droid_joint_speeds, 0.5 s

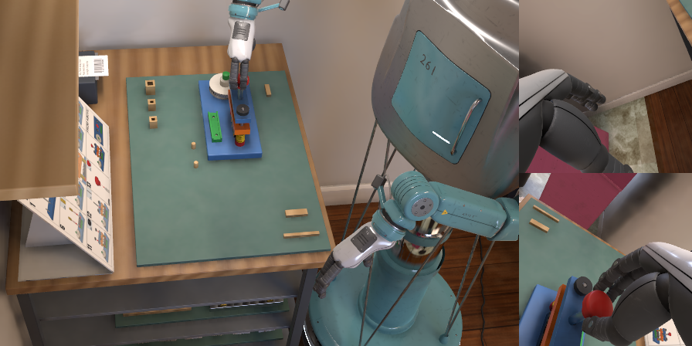R joints -40 60 27 117 89 -54 -46, 301 -391 974, 1 3 -100, 69 72 3, 28, tips 16 25 124, 25 68 125, 6 68 125. L joints 0 6 -25 120 -12 -81 25, 390 125 921, 0 0 -100, -100 0 0, 96, tips 15 12 123, 21 -106 124, 4 -106 125. Torso joints 429. Base. Camera 1028 626 2105, -41 -51 -76, -83 55 8

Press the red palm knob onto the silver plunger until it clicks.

[0.01, 0.00, -0.03, -0.02, 0.00, 0.02, -0.02, 0.86, 0.000, 0.000, 0.000, 0.000, 0.000, 0.000, 0.000, 0.000, 0.000, 0.00, 0.00, 0.00, 0.00, 0.00, 0.00, 0.00, 0.00, 0.000, 0.000, 0.000, 0.000, 0.000, 0.000, 0.000, 0.000, 0.000, -0.001, 0.000, 0.000, 0.000]
